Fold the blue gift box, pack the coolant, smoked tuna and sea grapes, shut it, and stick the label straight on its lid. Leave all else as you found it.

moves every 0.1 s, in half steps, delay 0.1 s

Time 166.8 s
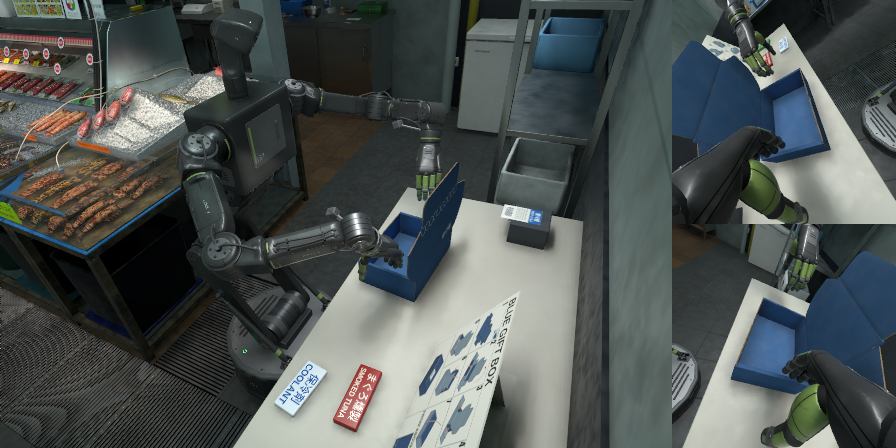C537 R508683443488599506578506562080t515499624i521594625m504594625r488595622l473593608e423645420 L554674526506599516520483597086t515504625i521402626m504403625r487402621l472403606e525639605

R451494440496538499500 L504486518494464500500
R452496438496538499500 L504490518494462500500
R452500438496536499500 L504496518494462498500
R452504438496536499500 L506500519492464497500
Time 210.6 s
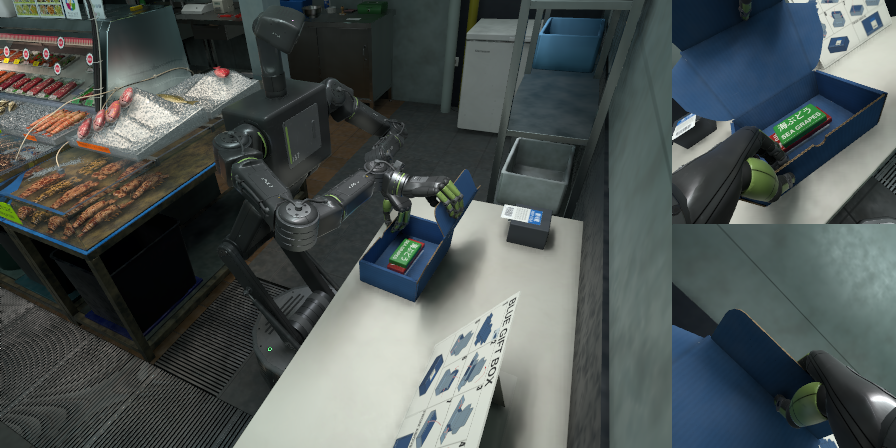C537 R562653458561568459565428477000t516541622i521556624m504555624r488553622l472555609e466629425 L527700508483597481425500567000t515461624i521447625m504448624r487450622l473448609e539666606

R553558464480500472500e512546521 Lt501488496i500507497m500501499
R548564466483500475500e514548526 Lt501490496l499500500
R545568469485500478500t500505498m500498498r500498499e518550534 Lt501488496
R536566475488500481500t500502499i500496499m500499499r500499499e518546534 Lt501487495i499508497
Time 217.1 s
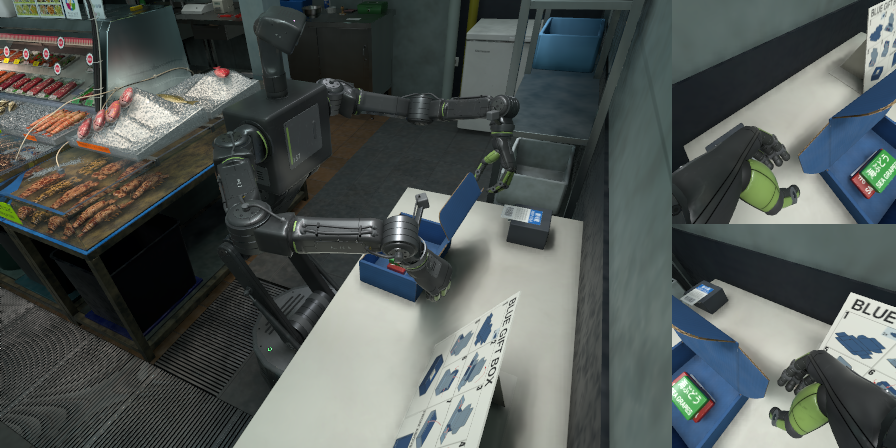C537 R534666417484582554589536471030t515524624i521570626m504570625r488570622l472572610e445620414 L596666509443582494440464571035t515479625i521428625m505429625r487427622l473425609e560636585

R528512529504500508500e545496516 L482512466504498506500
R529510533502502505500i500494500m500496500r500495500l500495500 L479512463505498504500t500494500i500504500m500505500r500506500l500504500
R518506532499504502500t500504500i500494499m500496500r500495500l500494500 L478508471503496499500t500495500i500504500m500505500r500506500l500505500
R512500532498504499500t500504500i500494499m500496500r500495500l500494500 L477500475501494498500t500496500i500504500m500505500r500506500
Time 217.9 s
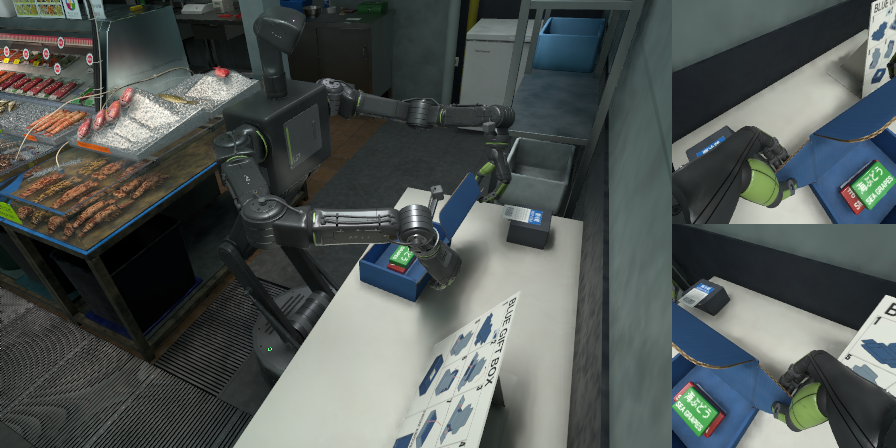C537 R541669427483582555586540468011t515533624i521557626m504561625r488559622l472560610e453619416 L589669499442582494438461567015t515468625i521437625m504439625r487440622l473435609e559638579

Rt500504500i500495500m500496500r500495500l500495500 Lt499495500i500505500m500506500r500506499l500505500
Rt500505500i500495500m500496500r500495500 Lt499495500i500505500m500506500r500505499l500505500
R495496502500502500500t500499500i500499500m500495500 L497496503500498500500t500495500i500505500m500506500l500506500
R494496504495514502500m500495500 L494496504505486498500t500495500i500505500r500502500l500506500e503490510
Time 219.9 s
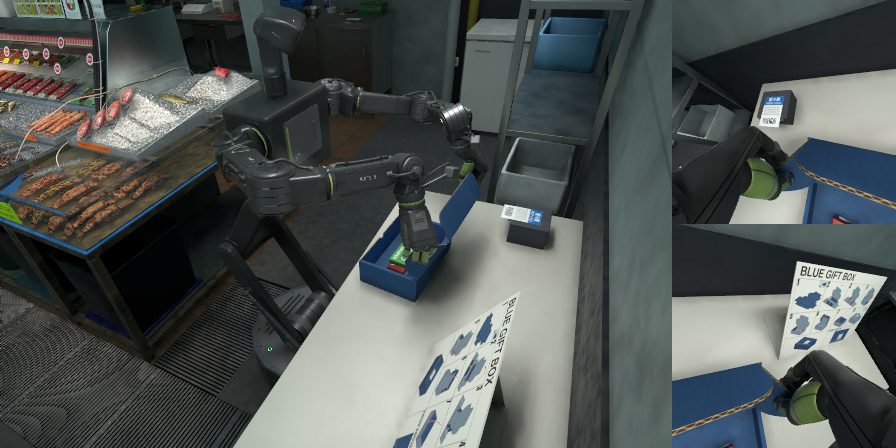C537 R537665437503595530517529406000t515540624i522554626m504553624r487548621l472549610e459602421 L578665499474595485407471479000t515460624i521445625m504448626r488451622l473450610e561630575

R518498546496514505500t500509497r500501500 L468498465507484498500t500489496i500507498e496472450
R525502543 L475502462502496501500e496476458
R527504537504494499500t497507498i499489497r500501501 L482506462497506503500t498492498i500507498m500500499e497476467
R514504526t497502499i500494498r500499500 L488504479496510505500t497497499i500504499m500499500e500482489
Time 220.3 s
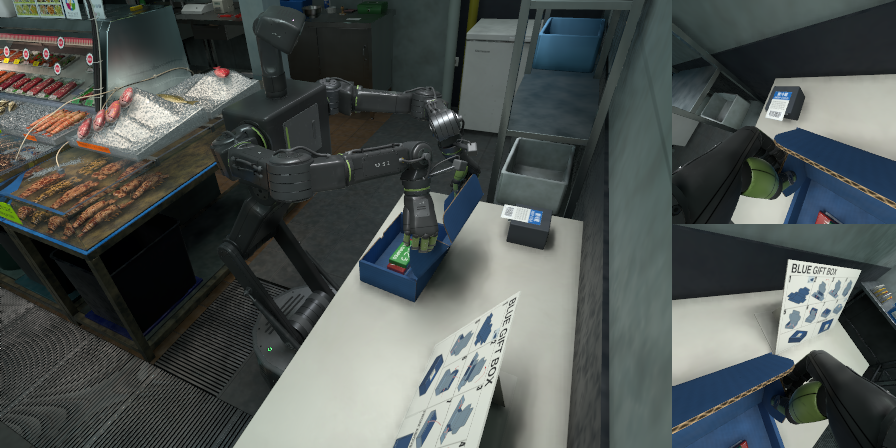C537 R541664443504597524503524403001t521540624i521560628m504552623r488547620l472549610e468600427 L573664493479597487409476465000t519459624i520440627m504451625r488453621l473450610e560624566

R499504515508488496500t496497500i501496499m500501500r500500499l500501500 L492504499494512504500t496503500i501503499m500498500r500499500l500499500e503488510
R490504503508486496500t496494501i501498499m500504500r500502499l500504500 L497504509494512504500t495505500i501502499m500496501r500496500l500496500e505492523
R489504496508486496500t496493500i501499498m500506500r500505500l500505500 L499504515494512506500t496506500i501499499m500494501r500494500l500495500e505496529
R488504492508486496500t494482500i501512497m500517501r499519501l500521500 L505502517492514506500t495518500i501487499m500481501r500480501l500478500e504502535
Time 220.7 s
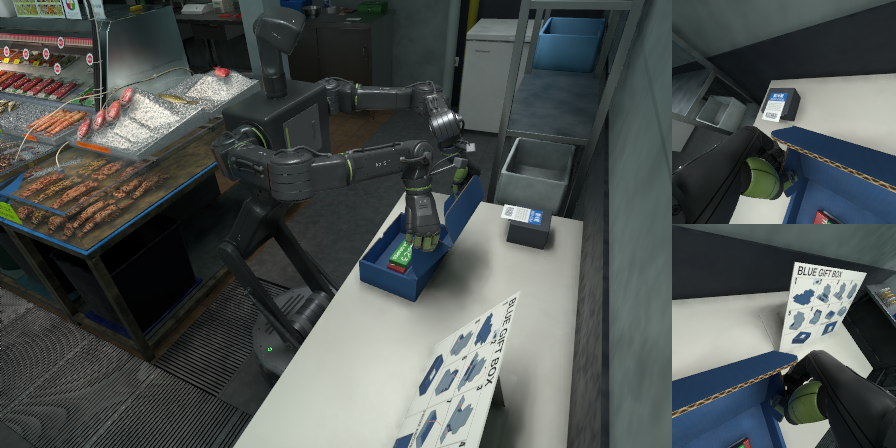C537 R541664444504597526508525404005t522538624i520564628m504553623r488547620l472550610e467601426 L573664492478597487408475470002t521461624i519438627m504449625r488452621l473449610e561620568

R488502487508484494500t494474499i501519498m500521502r499524502l500526500 L509500518492516506500t495527499i502481498m500476500r500476501l499477500e504504537
R487500483508484496500t496481500i501519496r500520501 L510502519494516504500t497519500i502479497m500481500r500481500e503504535
R481494481508484496500t498492500i501512496r501512501l500512499 L508494524494516504500t499508500i502485497m500490500r500489500l500490499
R453480477508482496500t500501500i500500499m500503500r500508500l500504499 L503478552494518506500i500499500r500494500l500494499
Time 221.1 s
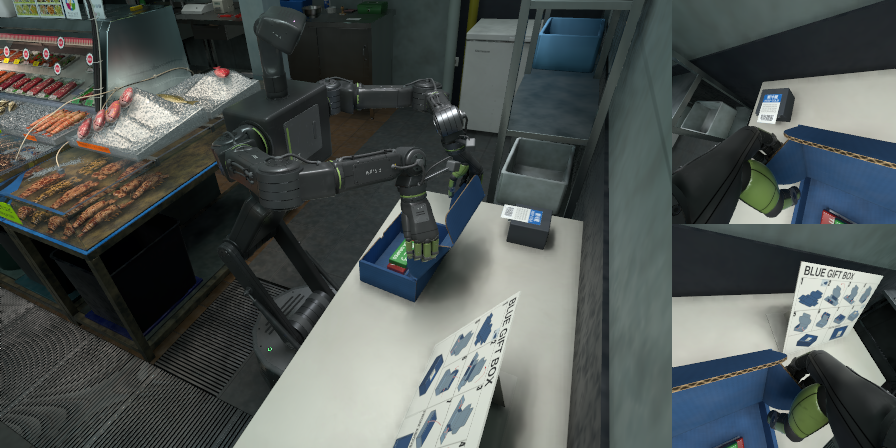C537 R539664441503595530519529406046t515516624i521580625m504573625r487569622l472575610e461602422 L575665496473595485406471481045t515484624i521421625m504426625r488429622l472427610e562620575

R426466474508482496500i500495502 L492466576492518506500i499506502l500496500
R444470485506488496500i499493503 L491472556495512502500i499508502
R478488496r500501500 L493488521
Li500503500
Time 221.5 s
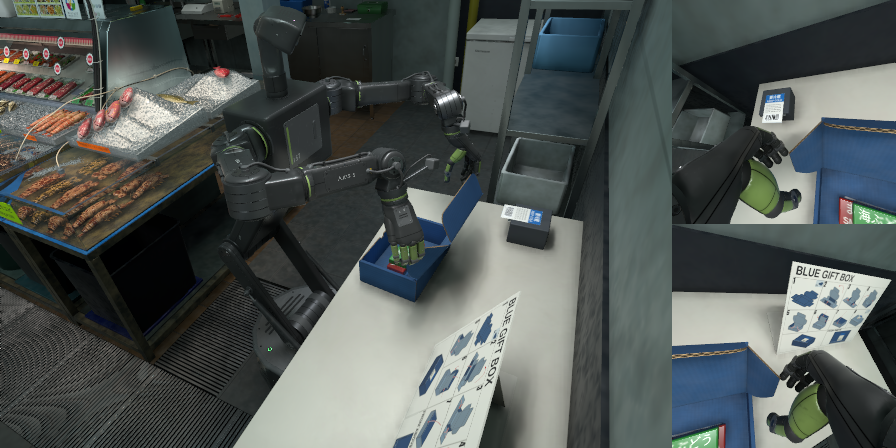C537 R528659437503593536530533411046t515517624i521579625m504576625r487577622l472579609e447602416 L575659508469594484406467493047t515484625i521421625m504424626r488423622l472421609e561619590

R503502497499500502500 Li500501500
L500500500
hold
R496494505 L494494504
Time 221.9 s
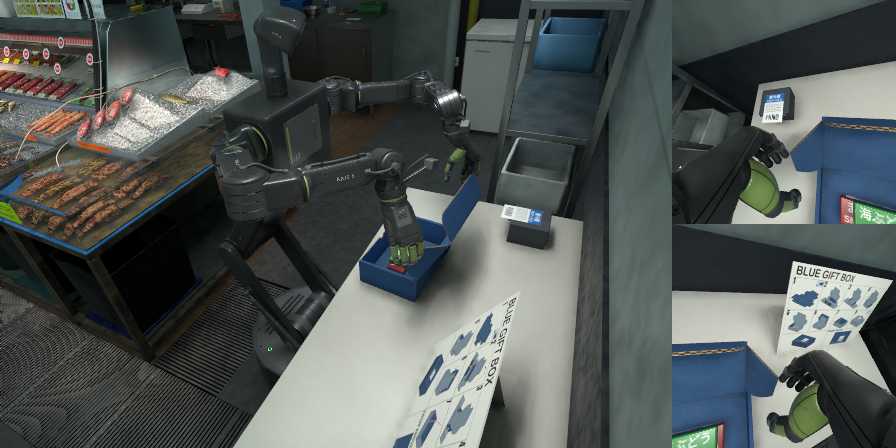C537 R528660436502593536531533411045t515517624i521577626m504576625r487577622l472579609e447602416 L575660507468593484406467493045t515484625i521423625m504424626r488423622l472421609e561619590

R496494505 L494494504
R497496503
hold
hold
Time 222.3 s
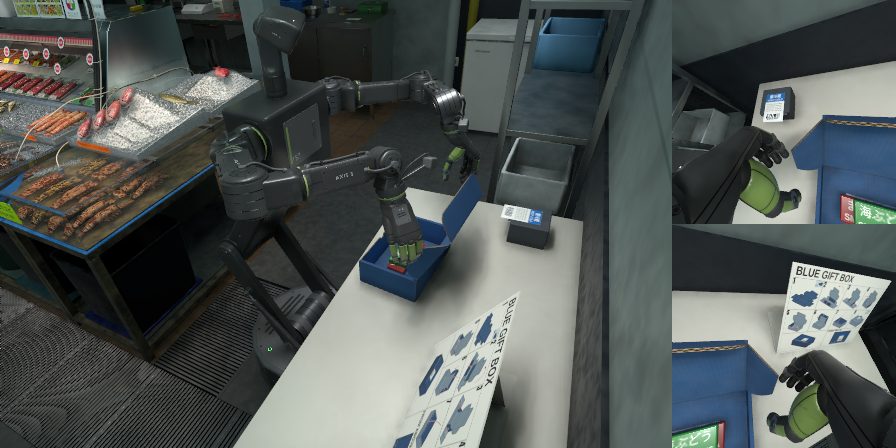C537 R527659437502594535531533411045t515517624i521577626m504576625r487577622l472579609e447601416 L574659508468593484406467493045t515484625i521423625m504424626r488423622l472421609e561619590

hold
R488500473502490494500 L520500522494510498500
R481502447501480490500 L541502540491520497500
R486502449501474485500 L541502534487526495500
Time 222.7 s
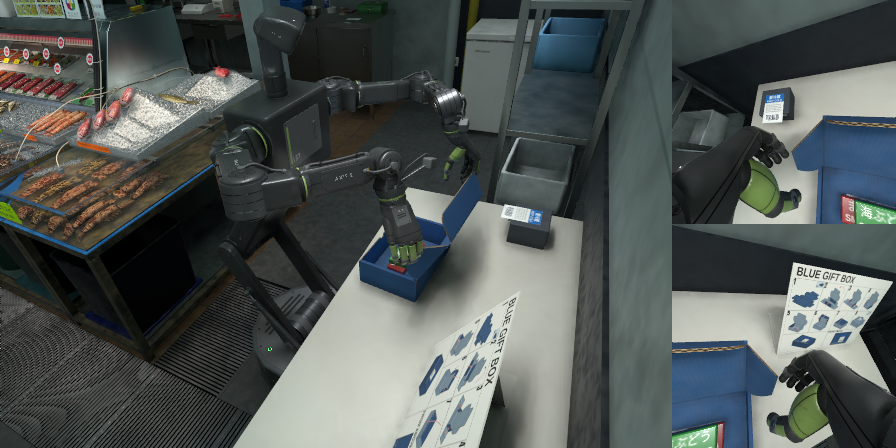C537 R527659435502593536534533412045t515517624i521577626m504576625r487577622l472579609e444602415 L576660509468593484406467497045t515484625i521423625m504424626r488423622l472421609e561619593

R497502467502470484500e457512489 L531502515482530496500
R506504477502468482500e465512492 L524504504482532496500
R510504482502468482500e473520493 L522504499483532494500
R511504487504468482500 L518504496483532494500
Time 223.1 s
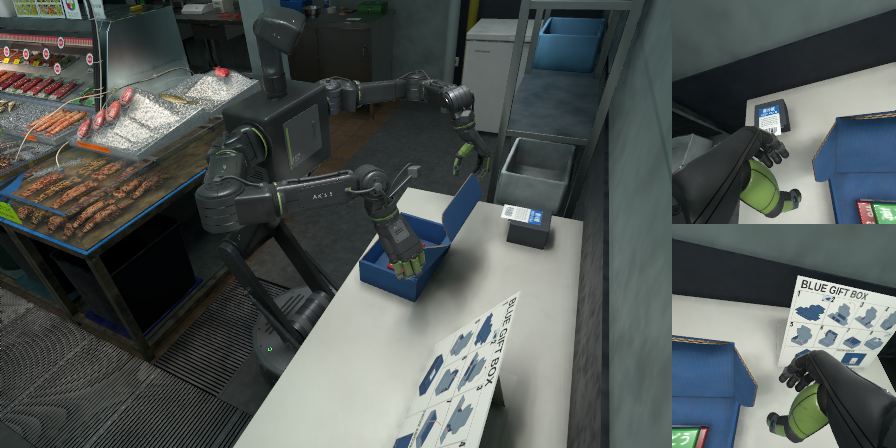C537 R526660426505592538556529422045t515517624i521577626m504576625r487577622l472579609e434606412 L584660514467592481407471521045t515484625i521423625m504424626r488423622l472421609e559622603

R510504489503468484500 L515502495482532496500
R510502489502468484500 L512502496482532496500
R510502491502468482500 L513502494483532494500
R510504491504468482500 L515504495483532494500e499506502
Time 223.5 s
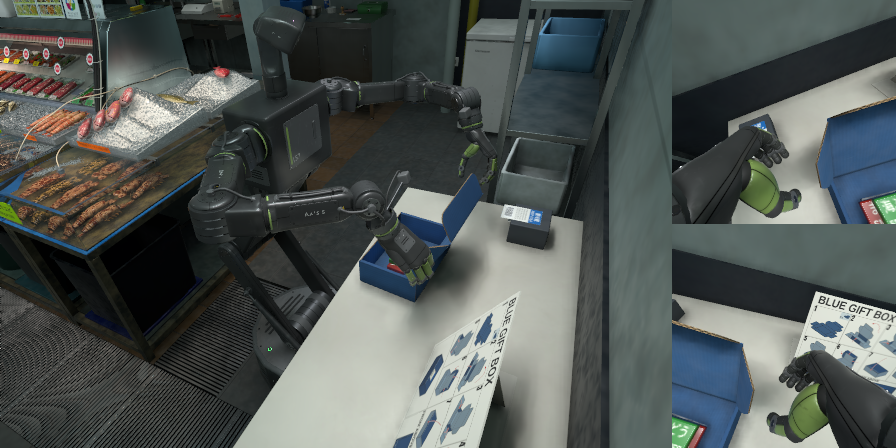C537 R529662423506591541576522439045t515517624i521577626m504576625r487577622l472579609e430610411 L588662512465591478414478546045t515484625i521423625m504424626r488423622l472421609e557625607

R510504489504468482500 L515504495482532496500
R512504489502468482500 L515502495482532496500
R512502489502468482500 L513502492483532494500
R512504489502468482500 L513504492483532494500
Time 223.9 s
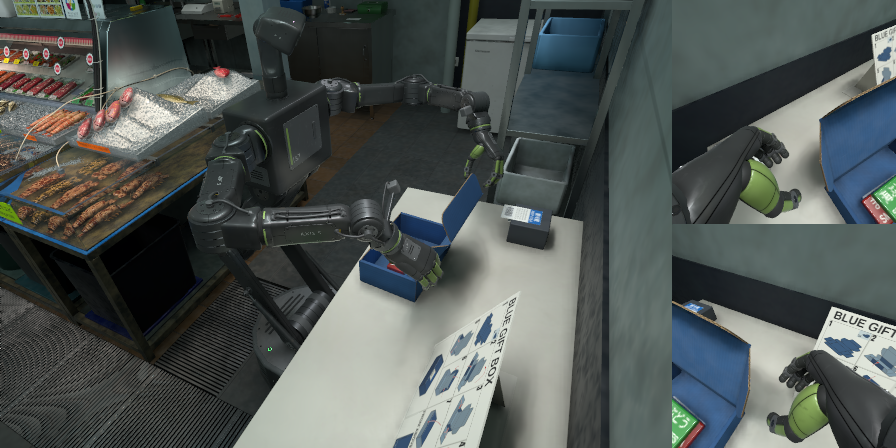C537 R532663421508589545591512460045t515517624i521577626m504576625r487577622l472579609e429616410 L591663511462589475428488568045t515484625i521423625m504424626r488423622l472421609e557628607

R512502489502468482500e518520502 L513504494483532494500
R512502491502468484500 L513502492483534494500
R513502492502468484500 L513502492483534494500
R515506495502468482500 L510504489483532494500
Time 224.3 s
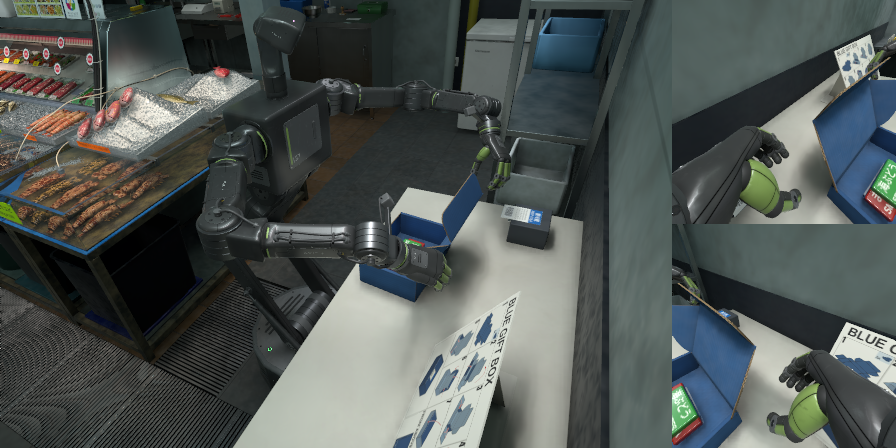C537 R535663418508587548599500483045t515517624i521577626m504576625r487577622l472579609e432621411 L595664509459587474446500584045t515484625i521423625m504424626r488423622l472421609e557632603

R517504500502468482500 L508502484483530494500
R523502514502472484500 L495502473487528495500
R527500531500478487500 L484500462489522496500
R529498544500488494500 L472498454494512498500
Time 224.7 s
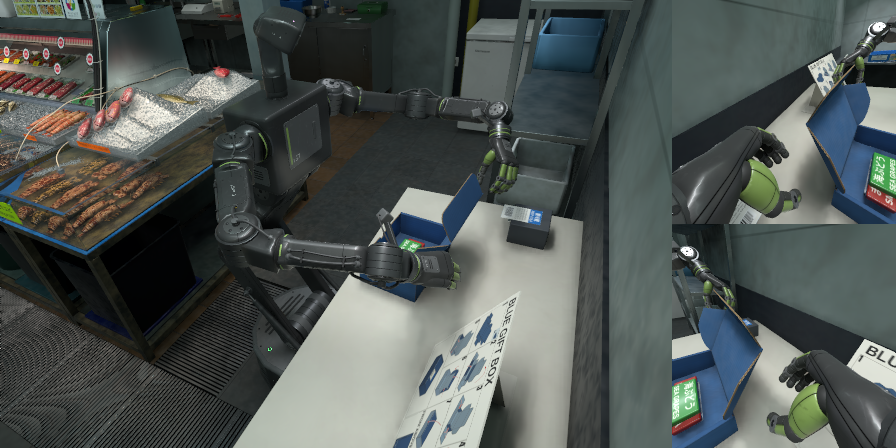C537 R539665419508585551599488506045t515517624i521577626m504576625r487577622l472579609e440627413 L596665504456586473467512594045t515484625i521423625m504424626r488423622l472421609e559636594

R526496554 L463496453498504499500
R505492553 L456492474
R480488544e477488492 L451490500e496498528
R470486538 L451488512
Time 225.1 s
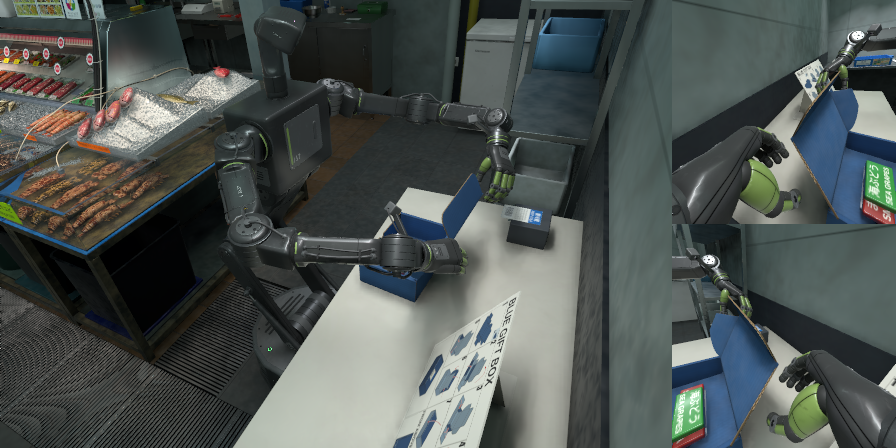C537 R544665429507585552598485511045t515517624i521577626m504576625r487577622l472579609e444628414 L589665496455585474473515595045t515484625i521423625m504424626r488423622l472421609e559637590

R471488541 L450488510
R478494545 L451494502
R486498546 L453498496
R489500549 L453502490
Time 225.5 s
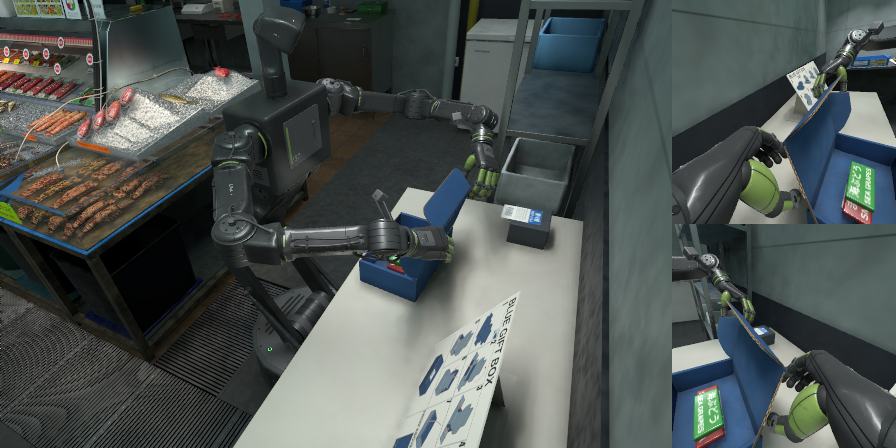C537 R539663438508585552598485511045t515517624i521577626m504576625r487577622l472579609e437626412 L578663497455585473472515595045t515484625i521423625m504424626r488423622l472421609e557637598

R491502550 L451502489
R487504548 L450504491t501499500
R484508545 L450508497t501498500
R474512538t501503500i501500499 L455512507t501496500i500501500
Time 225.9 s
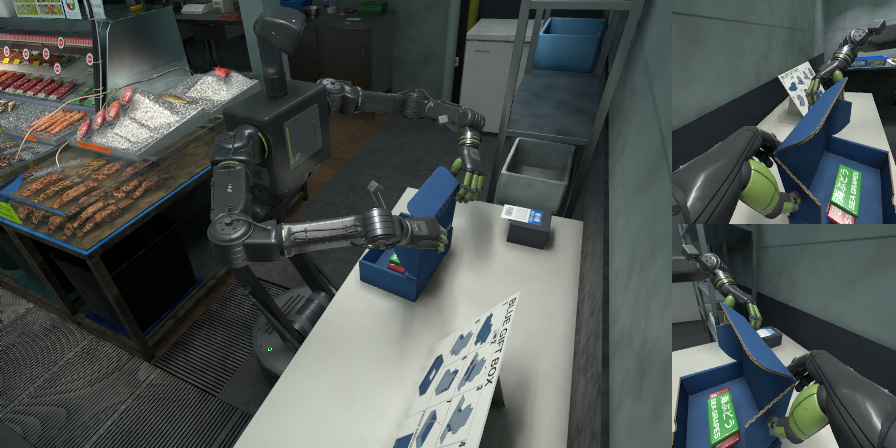C537 R537663448507585552598485511047t514514624i521577626m504576625r487577622l472579609e435626412 L568663495455585473472515595048t514486625i521423625m504424626r488423622l472421609e557638601

R468518531t502504500e478498496 L458518517t502496500
R463522527 L460522522t502495500
R465524522t502503500r500497500l500497500 L467524522t503495499
R478516514t502506500i500498500m500499500r500494500l500494500 L480514514
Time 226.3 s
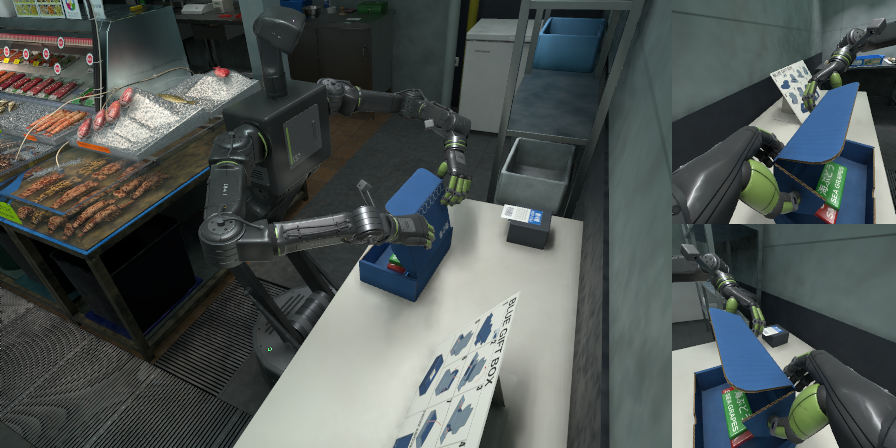C537 R531667455507585552598485511047t514515624i521577625m504576625r487577622l472579609e430625411 L560667498455585473472515595047t514485625i521423625m504424626r488423622l472421609e554639607

Rt502510499i499495500m500497499r500495500 Lt503495499
Rt502512499i499494500
Rt502509499 L498500499i500502500
Rt501506500i500495500r500498500l500498500
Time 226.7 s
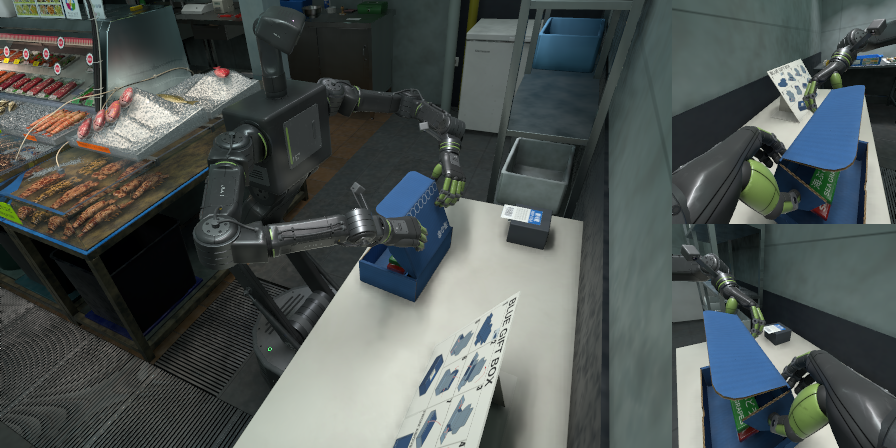C537 R528669456507585552598485511042t514518624i521577625m504574624r487572622l472574609e428626411 L557669500455585473472516595046t514484624i521422625m504424626r488423622l472421609e553640609

Rt500503500i500496500m500500501 Lt503496500
R495502502t500501500i500497500 L495502502
R484514503i500498500 L490514511t503495500i500503500
R473528503t500501500 L486526523e492496523
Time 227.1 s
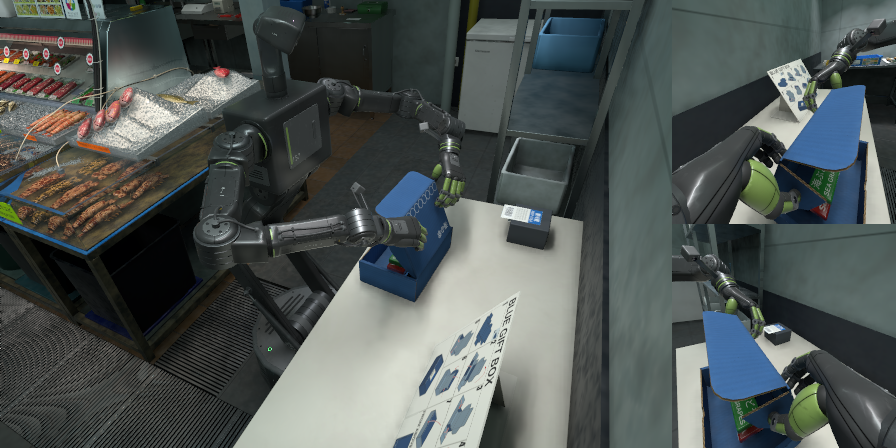C537 R528669456508585552598485511042t514518625i521576625m504574625r487570622l472572609e428626411 L557670500455585473472516595046t515484624i521422625m504424626r488423622l472421609e553640609

R470534506t500501500 L482532526e489498524
R474536508i500499500m500501500 L482534521
R478538507 L483536517502498501500t500497500
R480540508 L485540514
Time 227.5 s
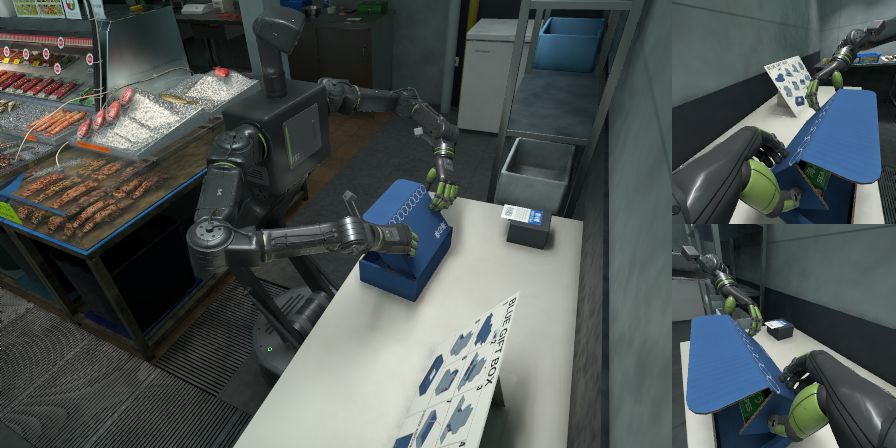C537 R523676458508585552598484511044t514516625i521576625m504574625r487570622l472572609e423628411 L554676505455585473472516595044t517482624i521423626m504424626r488423622l472421609e551640614

R485540507t501502500 L487542512
R487538506 L490538509t500499500
R492524504 L494524506i500499500
Rt501502500i500499500m500498500l500499500 Lt499502500i500498500m500501499
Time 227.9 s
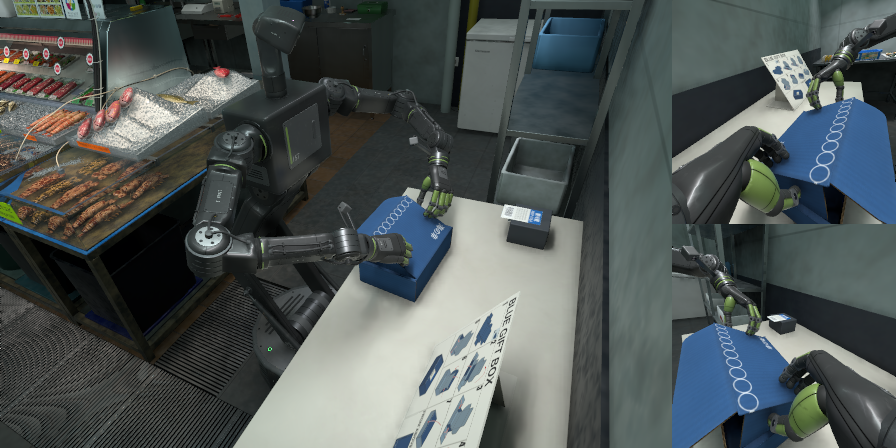C537 R519684459508585552598484511043t514517625i521575625m504575625r488570621l472572609e421632411 L551685507455585473472515595041t516480624i521425625m504423626r488423622l472421609e549642617

Lt499503500
hold
R498498499 L502496501t499502500r499500500
R499484491 L508482503m500499501
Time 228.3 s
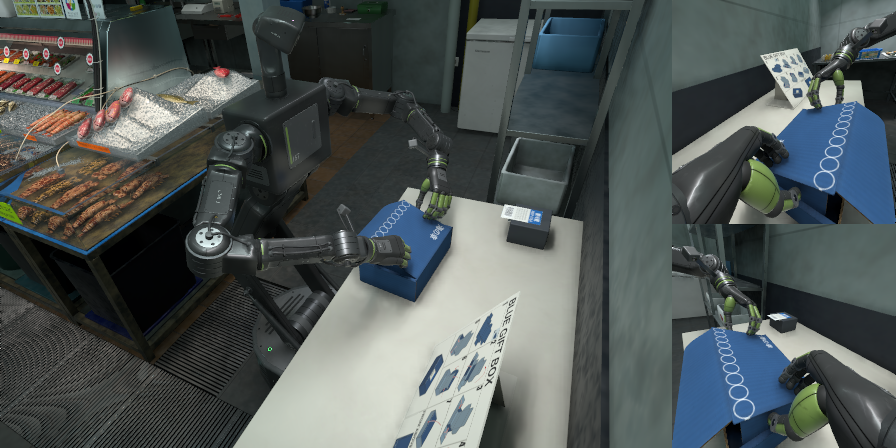C537 R519685459508585552598484511041t514517625i521575625m504573625r488570621l472571609e421632412 L551686508455585473472515595044t516482624i521423625m504424625r488422622l472421609e549643617

R499464478t501502500i500499500l500499500 L516464508
R496444452t501500500i500502500m500504500r500506500l500508500e482476496 L537448521
R490430437495502502500t500494500i500506500m500508500r500511500l500511500e480464495 L557446524
R490408456485508505500t500493500i500507500m500508500r500511500l501510500 L568454494500502494500
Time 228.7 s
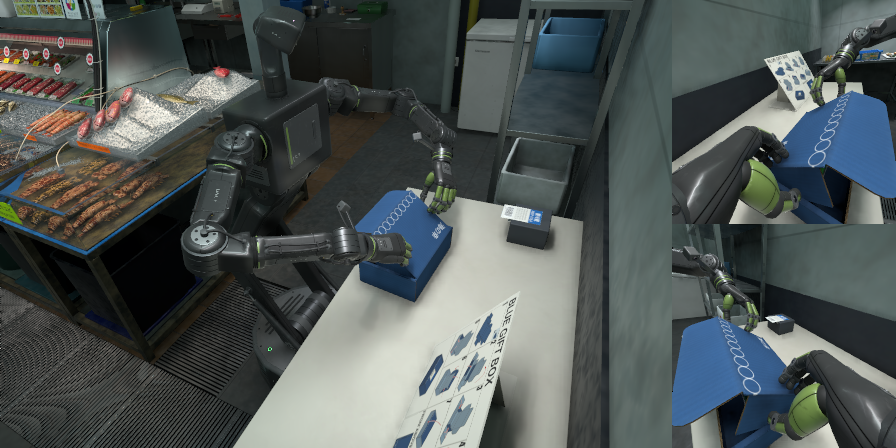C537 R519679453507585552598485511040t515519625i521574625m504574625r487571622l472572609e419629411 L556680510455585473471515595045t515483624i521423625m504423626r487422622l472421609e549640618

R492396487476514508500l501506500 L570470457501502492500
R497402509471518511500l500504500 L566484432501500490500
R503414529471522511500i500501500 L555496422501500490500e532502409
R510438550472526507500 L532518416503500492500
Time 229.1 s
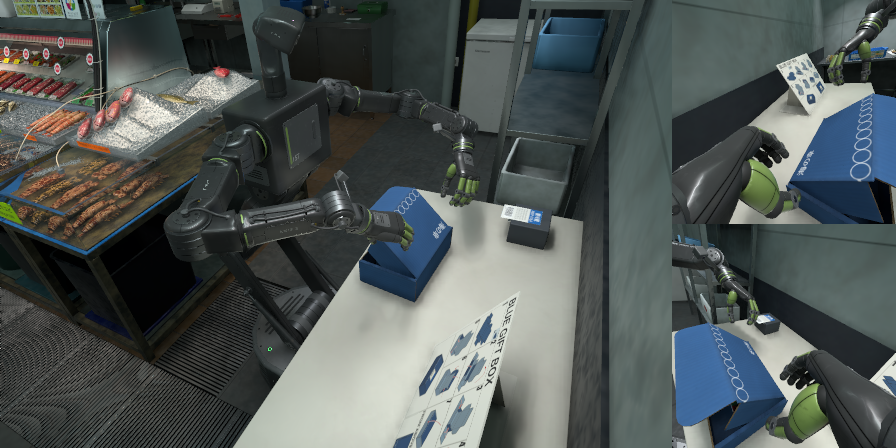C537 R517659448506593537600492504054t515512625i521581625m504581625r487582622l473583609e417618410 L571673503459588474473516595045t515483624i521423625m504423626r487422622l472421609e554640607

R517458567475528504500 L513538414
R521472578476530502500 L498550415
R524480583477530500500 L488556419499498497500
R523486585480530497500e619452535 L482558432
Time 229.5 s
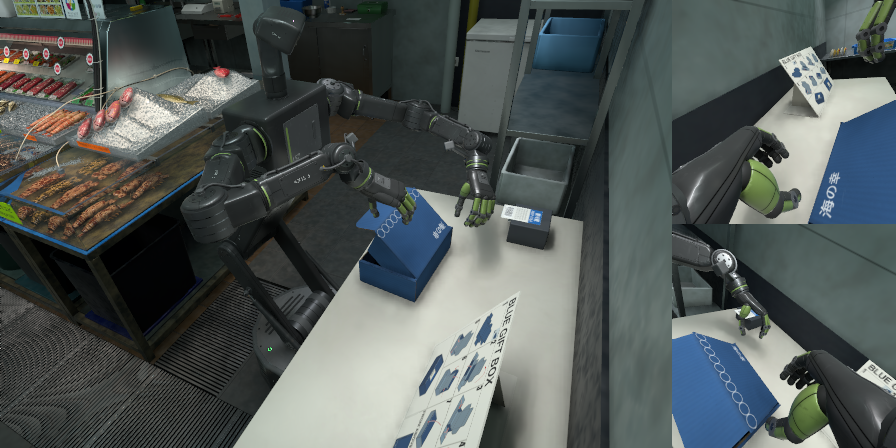C537 R521649460508598517599495484055t515512625i521581625m504582625r487582622l472584609e431608411 L576680484461589475474515595045t515483624i521423625m504423626r487422622l472421609e557643587

R521490586480532495500e626450551 L478554448
R516494586483534494500e629456567 L476550466
R512500587486534493500 L476544479
R507504587486534491500 L473542486
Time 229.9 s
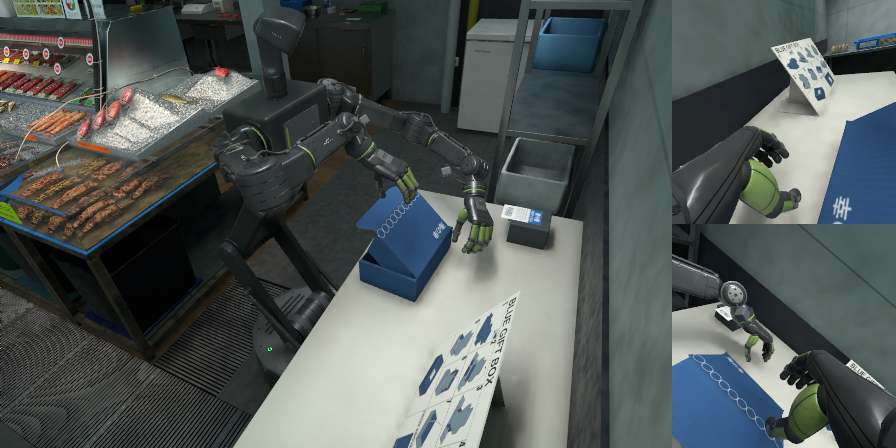C537 R527647477512599500592489463055t515512625i521581625m504582625r487582622l472584609e458597421 L572692472462589475473515595045t515483624i521423625m504423626r487422622l472421609e555649577

R507504577487530489500 L475536491
R503502546492518493500 L483520494
R497500514
hold
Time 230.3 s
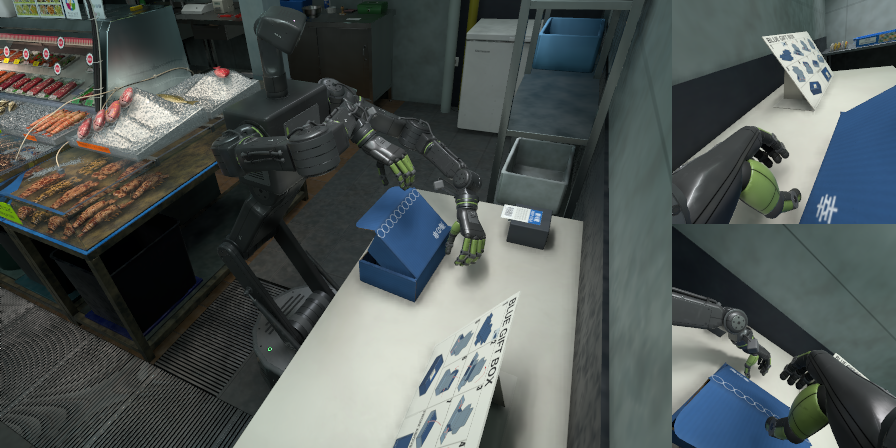C537 R529648492517598488582479447055t515512625i521581625m504582625r487582622l472584609e479593439 L567700470462589474473516595045t515483624i521423625m504423626r487422622l472421609e553653575

hold
hold
hold
R499500502 L499498502
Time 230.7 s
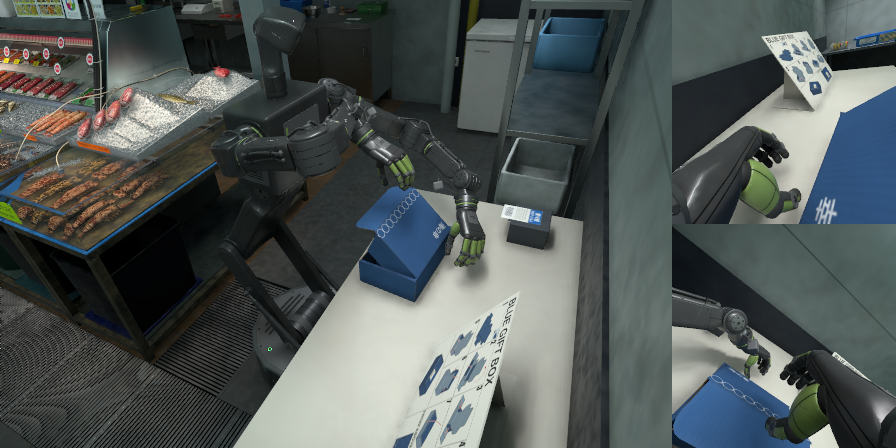C537 R529648492517598488582479446055t515512625i521581625m504582625r487582622l472584609e479593439 L567700469463589475473516595045t515483624i521423625m504423626r487422622l472421609e553653575

R500502500 L500498500
hold
R498498499
hold
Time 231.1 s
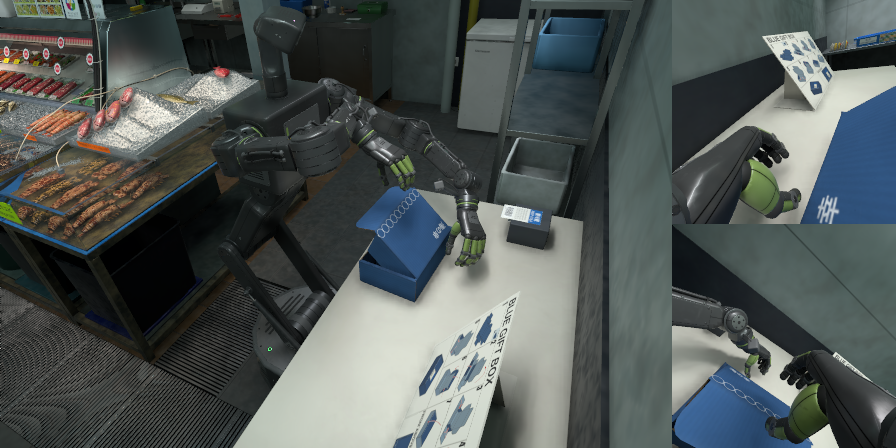C537 R529649492517598488582479446055t515512625i521581625m504582625r487582622l472584609e479594439 L567700469462589474473516595045t515483624i521423625m504423626r487422622l472421609e553653575

hold
R492520506499498497500 L495496502
R483556513497496497500e519526511 L494498504
R482572515496496494500e526532518 L491500507
